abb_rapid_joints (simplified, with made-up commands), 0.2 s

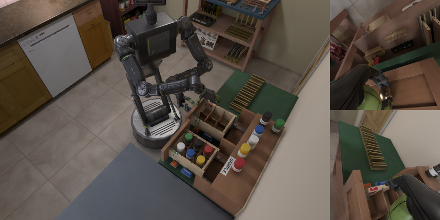R joints 65 3 -56 73 61 -74 -11, 533 99 162, 0 -1 -100, 39 92 -1, 96, tips 15 -11 122, 21 106 124, 4 106 125, -13 107 122, -28 104 102. L joints 46 14 -84 106 -10 -100 -66, 479 45 89, 91 42 1, -15 31 94, 20, tips 15 -30 123, 25 -64 125, 6 -66 125, -10 -42 57, -22 -41 51. Torso joints 456. Base. Camera 1153 -557 1213, -53 30 -79, 50 86 -1
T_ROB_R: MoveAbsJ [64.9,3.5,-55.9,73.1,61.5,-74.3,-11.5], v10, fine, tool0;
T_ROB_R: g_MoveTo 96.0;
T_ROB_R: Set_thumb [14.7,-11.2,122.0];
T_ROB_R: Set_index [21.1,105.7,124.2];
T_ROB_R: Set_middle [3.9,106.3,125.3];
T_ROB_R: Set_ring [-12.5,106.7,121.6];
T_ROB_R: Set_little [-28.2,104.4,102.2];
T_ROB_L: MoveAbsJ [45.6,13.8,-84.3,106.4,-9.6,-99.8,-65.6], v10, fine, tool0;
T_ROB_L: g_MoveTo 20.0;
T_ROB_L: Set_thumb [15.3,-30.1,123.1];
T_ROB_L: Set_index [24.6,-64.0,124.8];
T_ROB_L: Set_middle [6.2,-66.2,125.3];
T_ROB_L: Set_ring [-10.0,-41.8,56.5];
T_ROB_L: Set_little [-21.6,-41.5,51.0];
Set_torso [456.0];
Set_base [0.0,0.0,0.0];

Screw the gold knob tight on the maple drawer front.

T_ROB_R: MoveAbsJ [64.2,3.8,-55.8,73.6,61.4,-73.4,-11.8], v20, fine, tool0;
T_ROB_R: g_MoveTo 87.2;
T_ROB_R: Set_thumb [14.5,-6.4,123.1];
T_ROB_R: Set_index [21.1,105.6,124.3];
T_ROB_R: Set_ring [-12.6,106.7,121.6];
T_ROB_L: MoveAbsJ [45.6,13.3,-84.2,106.2,-9.5,-100.0,-65.7], v20, fine, tool0;
T_ROB_L: g_MoveTo 5.1;
T_ROB_L: Set_thumb [14.7,-47.8,116.9];
T_ROB_L: Set_index [22.7,-54.0,121.5];
T_ROB_L: Set_middle [5.6,-55.3,121.1];
T_ROB_L: Set_ring [-10.4,-41.5,57.0];
T_ROB_L: Set_little [-21.3,-41.7,50.7];
Set_base [0.0,-0.1,0.0];
